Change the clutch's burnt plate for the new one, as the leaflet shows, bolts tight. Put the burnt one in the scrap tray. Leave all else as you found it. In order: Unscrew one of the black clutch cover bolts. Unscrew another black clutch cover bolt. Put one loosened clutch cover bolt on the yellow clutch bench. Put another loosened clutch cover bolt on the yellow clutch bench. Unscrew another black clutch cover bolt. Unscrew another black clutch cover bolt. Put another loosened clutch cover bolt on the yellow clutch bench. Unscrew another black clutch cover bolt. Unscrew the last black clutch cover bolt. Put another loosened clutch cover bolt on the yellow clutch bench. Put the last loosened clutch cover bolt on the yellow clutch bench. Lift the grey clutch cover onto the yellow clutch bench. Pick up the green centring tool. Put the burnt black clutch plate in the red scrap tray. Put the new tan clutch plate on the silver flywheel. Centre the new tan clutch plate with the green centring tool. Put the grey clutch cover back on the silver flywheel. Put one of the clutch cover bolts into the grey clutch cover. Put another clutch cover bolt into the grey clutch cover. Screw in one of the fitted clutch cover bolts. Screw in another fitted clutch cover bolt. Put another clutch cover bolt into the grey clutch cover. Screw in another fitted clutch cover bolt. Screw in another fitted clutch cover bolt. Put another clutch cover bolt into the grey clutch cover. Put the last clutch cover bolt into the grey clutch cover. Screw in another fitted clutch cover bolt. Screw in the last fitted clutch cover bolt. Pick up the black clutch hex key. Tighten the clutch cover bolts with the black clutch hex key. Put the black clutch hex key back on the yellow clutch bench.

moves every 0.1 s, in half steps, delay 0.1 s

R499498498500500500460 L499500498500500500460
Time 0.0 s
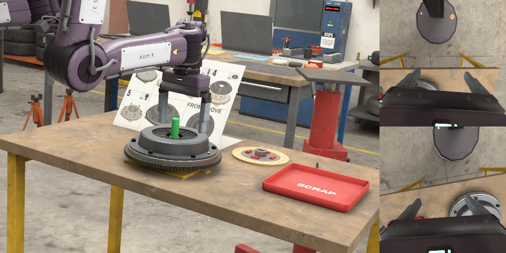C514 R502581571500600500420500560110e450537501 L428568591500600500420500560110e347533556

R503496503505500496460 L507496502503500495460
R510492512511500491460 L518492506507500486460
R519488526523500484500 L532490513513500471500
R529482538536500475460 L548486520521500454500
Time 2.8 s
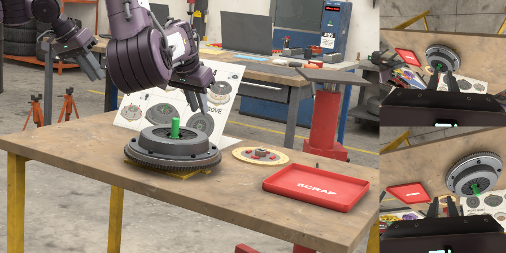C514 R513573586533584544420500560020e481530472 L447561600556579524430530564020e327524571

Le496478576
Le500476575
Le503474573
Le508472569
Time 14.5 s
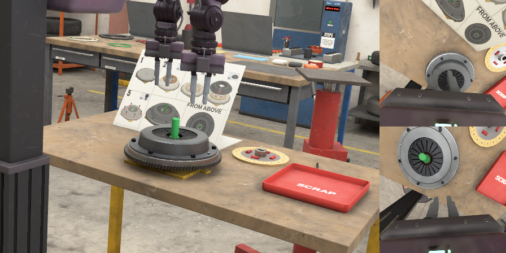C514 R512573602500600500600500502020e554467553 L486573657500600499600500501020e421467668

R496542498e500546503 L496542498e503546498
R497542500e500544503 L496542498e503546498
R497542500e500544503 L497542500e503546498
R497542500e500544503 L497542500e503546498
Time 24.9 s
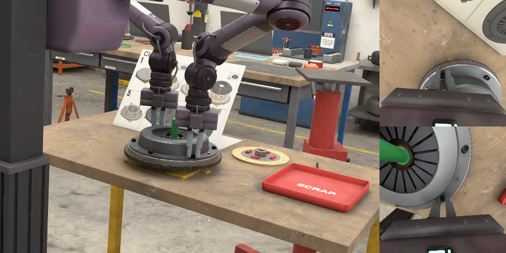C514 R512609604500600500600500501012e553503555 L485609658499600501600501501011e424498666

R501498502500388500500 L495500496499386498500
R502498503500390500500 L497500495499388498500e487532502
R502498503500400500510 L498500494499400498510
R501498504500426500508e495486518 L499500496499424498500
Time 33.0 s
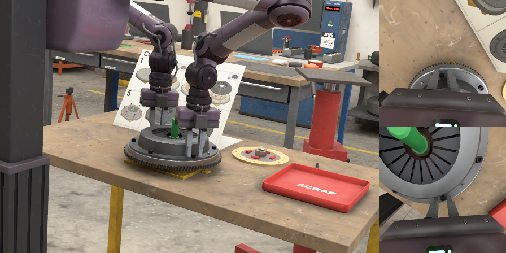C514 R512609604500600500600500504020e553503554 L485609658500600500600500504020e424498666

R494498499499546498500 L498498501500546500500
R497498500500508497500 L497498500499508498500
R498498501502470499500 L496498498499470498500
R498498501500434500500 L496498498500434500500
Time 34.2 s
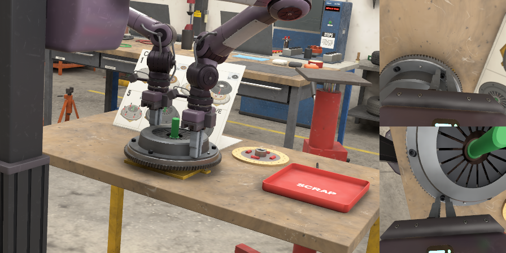C514 R514609604501600500542500591012e553498558 L483609657499600501542500591012e418508668

R498498497500528500500e500498503 L498500501499528498500
R497498495500564500500 L500498503500562500500
R494498495500592500500 L500496503500590500500
R494498495500606500500 L501498502500606500500
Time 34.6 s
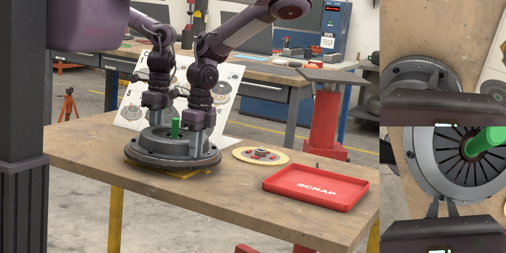C514 R513609605500600500557500582021e553498557 L484609657500600500557500582020e419506668

R492500496500612500500 L501498502500612500500e520468493
R493500497502610499500 L503498500500608500500
R493498500502598499480 L503498500500598500480
R494498499500574500500e498506501 L500498500499576498500e515476494
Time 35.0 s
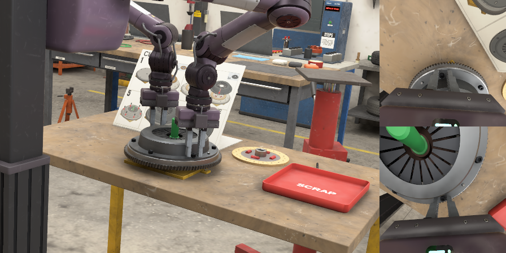C514 R512609604500600500600500504021e553504554 L485609658499600500600501504020e424498666

R494498499500546500500 L498498501500546497500
R496498501500508500500 L497500500502506499500
R497500500500472500500 L496498501500470500500
R499498498500436500500 L493498500500436500500
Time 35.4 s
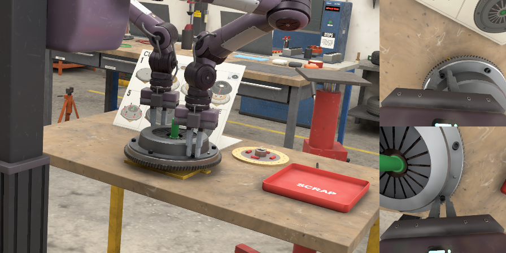C514 R512609604500600500598500478012e553504554 L486609658500600501598500479020e425496666

R500498500500408500500 L493498497500410500500
R501498502500392500500 L495498496499394498500e486530505
R501500502500388500500e500480514 L495498496499388498500
R502500503500392500500 L497498495500390500500
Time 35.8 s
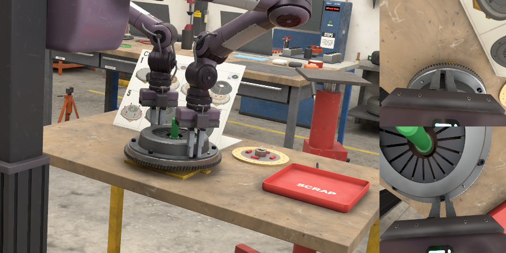C514 R513609604500600500591500541012e553501555 L484609658500600500592500540012e421502667

R502498503500400500510 L497498495502400499510
R501500504500424500508 L499498496500424497508
R500500503500452500500 L500498497499450498500
R500500503500478500500 L502498499499476498500
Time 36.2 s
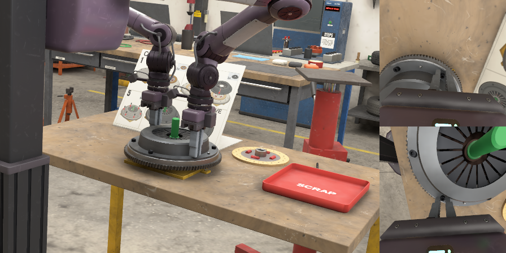C514 R513609605500600500537500593012e553498558 L483609657500600500538500593012e417509668

R498500501500494500500
L497500500
R497498500 L494500499500500500500
hold
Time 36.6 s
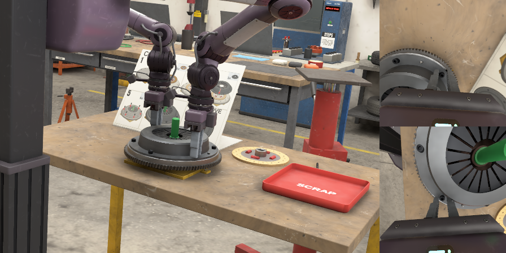C514 R514609605500600500531500595020e553498558 L484609657500600500532500595020e417509668

L497498500
hold
hold
hold
R497498500502516499500 L497498500500516500500
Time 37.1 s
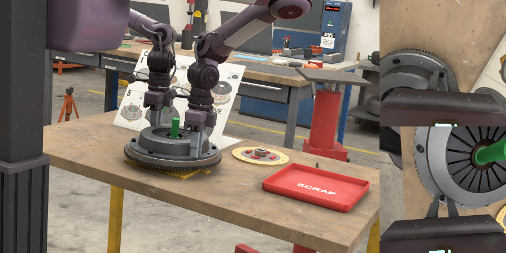C514 R514609605500600500532500595020e553498558 L484609657500600500532500595020e417509668

R496498498502538499500 L498498501500538500500
R497498495500566500500e500506500 L500498503500566500500e515476497
R497498495500590500500 L500498503500590500500
R494498495500604500500 L501498502502604499500
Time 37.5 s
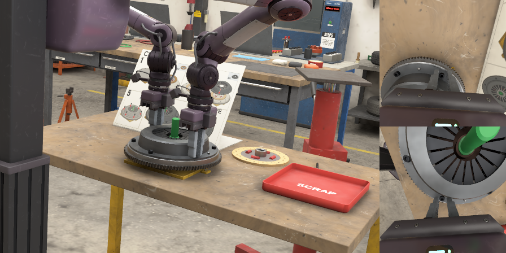C514 R513609605500600500565500576020e553498557 L484609658500600500565500576020e419506668

R492500496500610500500 L501500502502610499500
R493500497500608500500 L503498500500610500500e523468491
R492498499500600500480 L503498500500600500480
R494498499500576500500 L502498499500574500500
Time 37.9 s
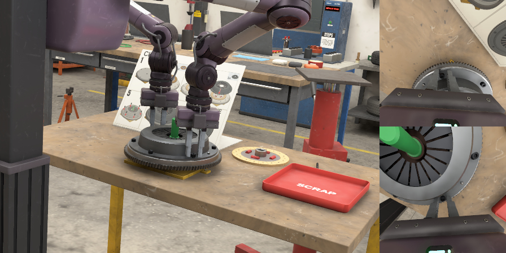C514 R512609604500600500600500504020e553502554 L485609658500600501600500504020e423500667

R494498499500544500500 L499498498500544500500
R497498500500506500500 L497498500500506500500
R497498500500472500500e500490510 L496498498500472500500
R499498498499436498500 L496498498499436498500e491520504
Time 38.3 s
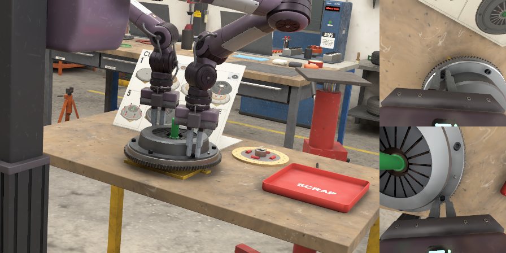C514 R512609604500600500598500482012e553504553 L485609658499600501598501482011e424497666

R500498500500408500500 L493498497499408498500
R501498502500394500500 L495498496499392498500
R501498502500388500500 L495498496500386497500e488534504
R502498503500392500500 L497498495500390497500
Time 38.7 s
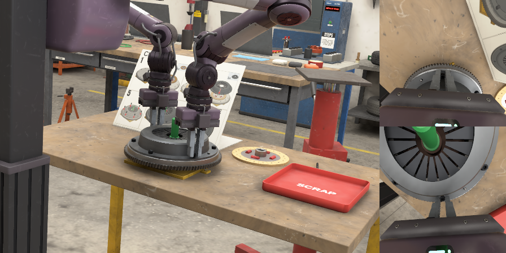C514 R513609604500600500586500550012e553501556 L484609658500600500587500550011e421502667

R502498503500402500510 L498498494500398497510
R501498504500426500508 L499498496499422498509
R500498503500454500500 L500498497499452498500
R498498501500492500500 L502498499502490499500
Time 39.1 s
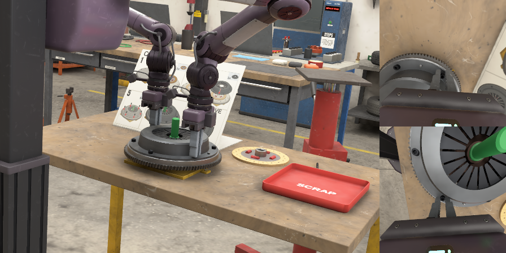C514 R513609605500600500538500593012e553498557 L483609657500600500539500592011e418508668

R499498498500530500500e498500504 L503498500500526500500
R498500497500564500500 L500500503500562500500
R495500496500590500500 L500498503499590498500e514468500
R493498493500606500500 L501498502499606498500
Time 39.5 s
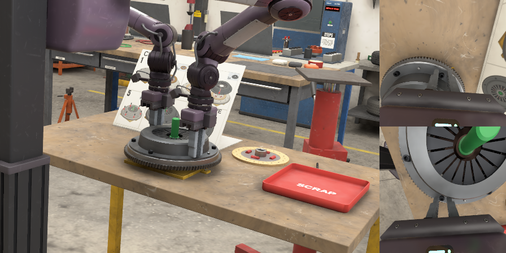C514 R513609605500600500572500570020e553499556 L484609657500600500572500570020e419505668

R491498494502612499500 L502498503500612500500
R493498497502610499500e498514497 L503498500500608500500
R493498500500600500480 L503498500500598500480
R494498499500574500500 L500498500502574499500
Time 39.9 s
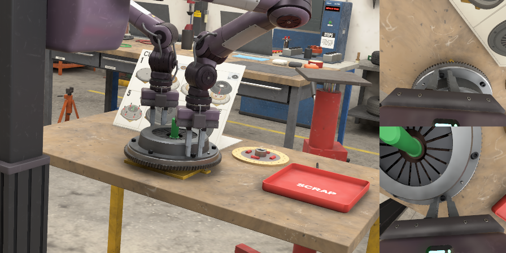C514 R512609604500600500600500504020e553502554 L485609658500600500600500504020e423500667

R494500499500546500500 L499498498502546499500
R497498500500508500500 L496498498500508500500
R499498498500470500500 L497498500499472498500
R499498498500436500500 L496498498499436498500
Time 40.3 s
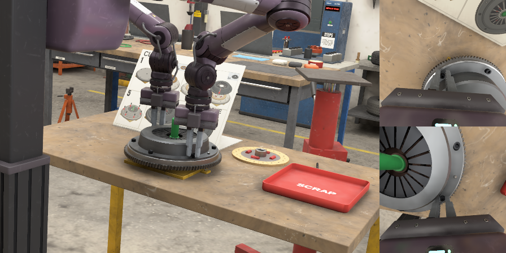C514 R512609604500600500598500482012e553504554 L485609658500600501598500482012e424497666

R500498500500410500500 L494498499500408500500e488526504
R501498502500394500500e498478518 L493498497499394498500
R501498502500388500500 L495498496499388498500
R502500503499390498500 L497498495500388500500
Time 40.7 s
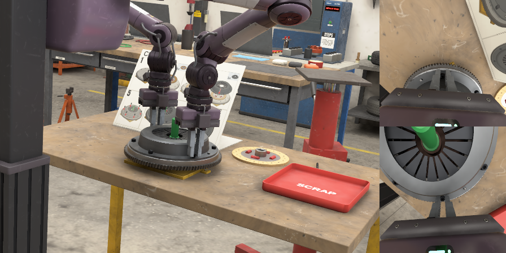C514 R513609604500600500581500559011e553500556 L484609658500600500581500558012e420504668

R502500503500400500510 L497498495502398499510
R501500504500426500500 L499498496500424497508e493518500
R500500503500456500500 L500498497499454498500
R498500501500492500500 L502498499499492498500
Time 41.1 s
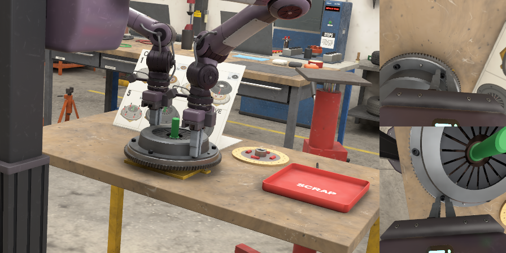C514 R513609605500600500535500594011e553497558 L483609657500600500536500593012e418508668

R499500498502528499500 L501498502499528498500
R498500497502564499500 L500500503500564500500
R494498495500592500500 L500500503500590500500
R494498495500606500500e499512496 L501498502500604500500e521468495
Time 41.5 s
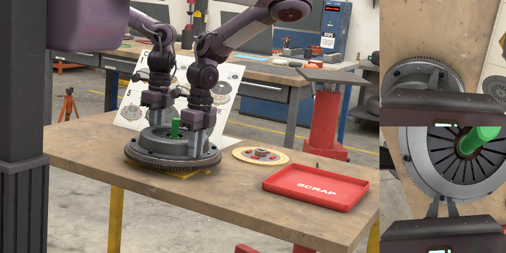C514 R513609604500600500572500569021e553500556 L484609658500600500572500570020e419505668

R493498497500610500500 L501498502500612500500
R493498497500608500500 L501498502502610499500
R493498497500600500479 L503498500502600499480
R493498497500576500500 L502498499500574500500
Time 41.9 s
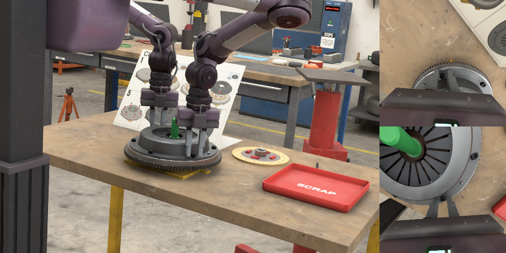C514 R512609604500600500600500495021e553503554 L485609658500600501600500495020e423498666

R494500499500546500500 L499498498500544500500e517484493
R497498500500506500500 L497498500500506500500
R499498498499472498500 L497498500500472500500
R500498500499436498500e499486516 L494498499499436498500
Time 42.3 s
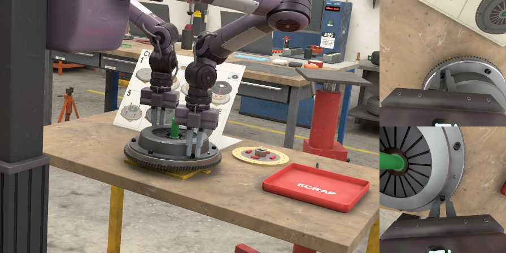C514 R512609604500600500598500482012e553504553 L485609658500600500598501482012e425496666

R500498500500408500500 L494498499499408498500
R501498502500394500500 L493498497500392500500
R502498503500390500500 L495498496502388499500
R502498503500392500500e499480516 L497498495502390499500e488528501
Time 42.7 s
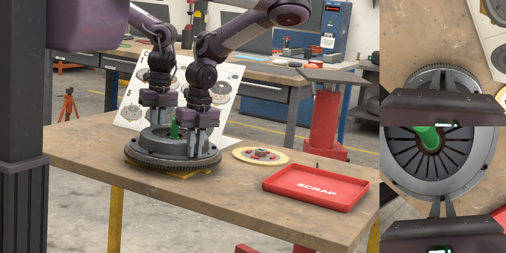C514 R513609604500600500581500559012e553500556 L484609658500600501581500559012e420504668

R501498504500400500510 L497498495499400498510
R501498504500424500508 L498498497499424498508
R500498503500452500500 L499498498500450497500
R500498503500476500500 L500498500500474497500
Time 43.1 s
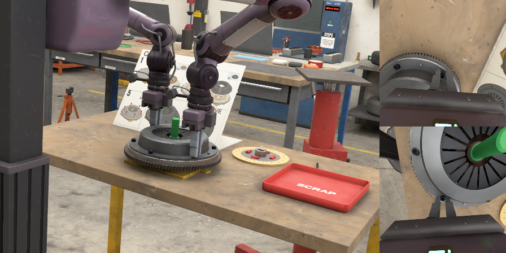C514 R513609605500600500537500593012e553498558 L483609657500600500538500592012e418508668

L500498500500492500500
hold
hold
hold
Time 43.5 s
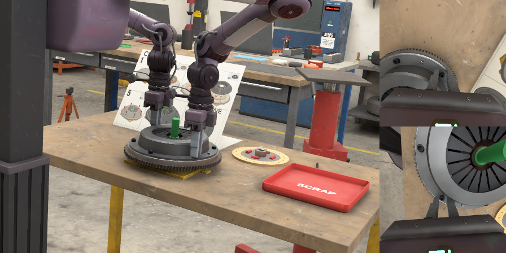C514 R514609605500600500531500595020e553497558 L484609657500600500532500595020e417509668

hold
L497498500
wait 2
R496498498500518500500 L497498500500516500500
R496498498500538500500 L498498501500538500500
